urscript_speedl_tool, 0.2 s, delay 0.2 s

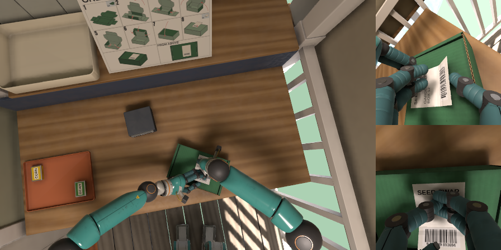R 89 1004 -20, -8 99 7, 94 10 -32, 0, tips 0 -2 142, 12 1 144, -12 1 144. L 60 979 -87, 82 56 12, -31 61 -73, 30, tips 0 24 146, 12 -23 146, -12 -23 147. Base. Camera 1089, 1 99 14, 100 -1 0

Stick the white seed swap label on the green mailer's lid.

speedl(in_tool([0.000, 0.000, 0.000, 0.00, 0.00, 0.00]), a=5) # right
rq_move(255) # right
set_thumb([0.000, 0.000, 0.000]) # right
set_index([0.000, 0.000, 0.000]) # right
set_middle([0.000, 0.000, 0.000]) # right
speedl(in_tool([0.005, 0.014, -0.001, 0.00, 0.00, 0.00]), a=5) # left
rq_move(195) # left
set_thumb([0.000, 0.000, 0.000]) # left
set_index([0.000, 0.000, 0.000]) # left
set_middle([0.000, 0.000, 0.000]) # left
set_base([0.000, 0.000, 0.00])
